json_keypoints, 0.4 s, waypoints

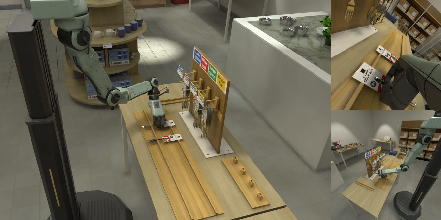R 492 188 18, 1 -3 -100, 8 -100 3, 0, tips 22 44 128, 25 68 130, 8 52 84, -14 49 75. Base. Camera 227 -1398 1201, 15 82 -55, 99 -17 2
{"arm": {"points": [490.7, 191.2, 137.7, 490.8, 198.1, 17.5, 492.5, 178.2, 18.0], "thumb": [22.3, 43.8, 128.3], "index": [24.9, 67.7, 130.0], "middle": [8.3, 52.1, 84.1], "ring": [-13.6, 48.9, 74.9]}, "base": [0.0, 0.0, 0.000]}

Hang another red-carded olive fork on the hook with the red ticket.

{"arm": {"points": [489.8, 190.2, 158.6, 491.3, 197.4, 38.4, 492.9, 176.9, 39.0], "thumb": [23.1, 48.7, 126.3], "index": [25.7, 62.6, 127.9], "middle": [8.4, 52.2, 78.0], "ring": [-13.6, 50.0, 70.5]}, "base": [0.1, 0.0, 0.000]}
